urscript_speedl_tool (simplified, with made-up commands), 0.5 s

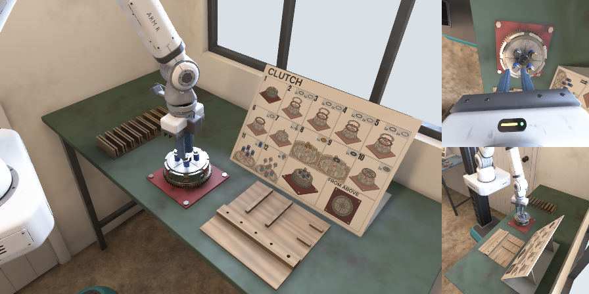R -88 550 678, 0 100 0, 55 0 84, 22. Camera 672, 0 62 78, 100 -1 0

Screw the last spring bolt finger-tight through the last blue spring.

speedl(in_tool([0.001, 0.001, 0.023, 0.00, 0.00, 0.00]), a=5)
rq_move(204)
